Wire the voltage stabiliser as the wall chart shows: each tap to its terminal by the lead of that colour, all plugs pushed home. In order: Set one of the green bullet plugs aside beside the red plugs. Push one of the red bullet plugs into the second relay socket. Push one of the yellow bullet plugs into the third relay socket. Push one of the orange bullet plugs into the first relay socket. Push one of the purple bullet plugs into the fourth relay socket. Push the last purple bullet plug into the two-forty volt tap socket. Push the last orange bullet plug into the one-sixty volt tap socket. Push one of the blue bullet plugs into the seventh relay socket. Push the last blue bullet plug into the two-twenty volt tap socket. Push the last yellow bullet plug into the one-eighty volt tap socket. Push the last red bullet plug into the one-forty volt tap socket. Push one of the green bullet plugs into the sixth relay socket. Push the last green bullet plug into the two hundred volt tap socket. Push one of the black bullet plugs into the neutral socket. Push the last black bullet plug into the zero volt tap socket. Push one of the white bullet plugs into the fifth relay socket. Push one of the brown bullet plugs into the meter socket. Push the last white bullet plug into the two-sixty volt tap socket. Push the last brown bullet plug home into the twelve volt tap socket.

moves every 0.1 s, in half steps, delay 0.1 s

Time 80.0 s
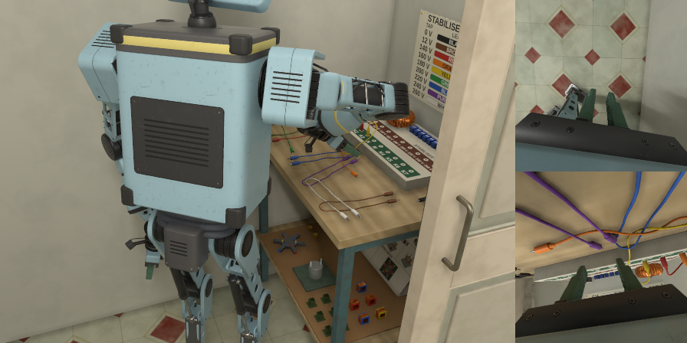C531 R581702618577561519476500597053e591633564 L396804571475596492484504599020e384681597

R502510499500500500473
R504518499e497496505
R505528497e495494511
R504530499e494500509
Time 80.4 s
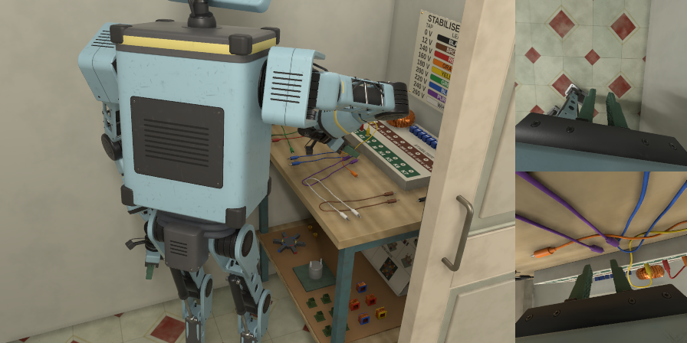C531 R582704618577561519476500597027e591633565 L396804571475596492484504599020e385681596

R500534498e495512505
R500526500e495512503
R500522498
R500512500
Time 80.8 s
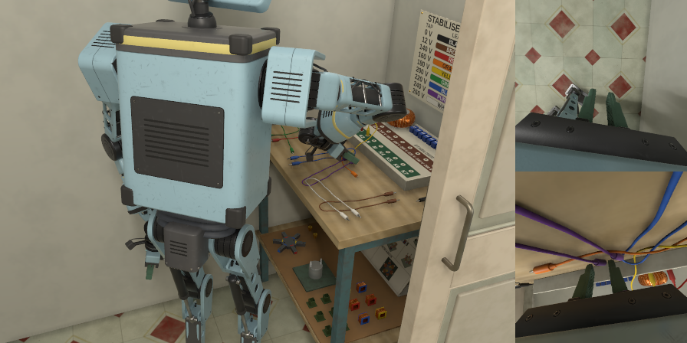C531 R582711618577561519476500597026e589635566 L396804571475596492484504599020e385681596

R500508500
hold
hold
R500502500500500502474
hold
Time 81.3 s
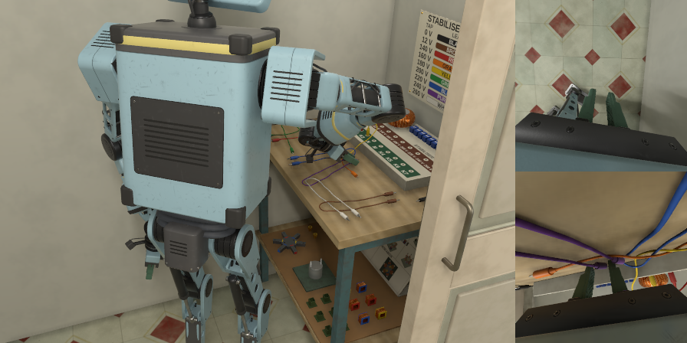C531 R582712618577561519476500597026e589636567 L396804571475596492484504599020e384681597

hold
hold
hold
hold
